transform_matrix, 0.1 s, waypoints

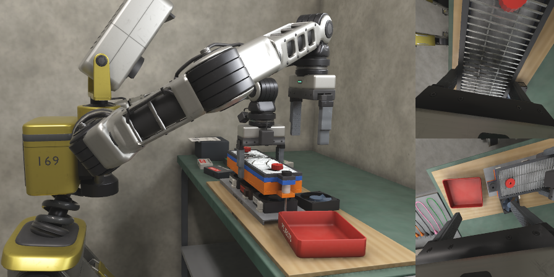R 468 -257 1076, 0 0 -100, -2 100 0, 110. L 434 -68 950, 0 0 -100, 100 2 0, 90. Base. Camera 89 -1013 1195, 21 96 -16, 98 -21 1
right matrix: -1.000 -0.023 0.002 0.468 -0.023 1.000 0.003 -0.257 -0.002 0.003 -1.000 1.076; gripper: 0.110
left matrix: -0.022 1.000 0.000 0.434 1.000 0.022 0.003 -0.068 0.003 0.000 -1.000 0.950; gripper: 0.090
base: 0.000 0.000 0.000

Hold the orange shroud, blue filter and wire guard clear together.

right matrix: -1.000 -0.023 0.002 0.468 -0.023 1.000 0.003 -0.257 -0.002 0.003 -1.000 1.077
left matrix: -0.026 1.000 -0.002 0.434 1.000 0.026 0.002 -0.068 0.002 -0.001 -1.000 0.978; gripper: 0.082
base: 0.001 0.000 0.000
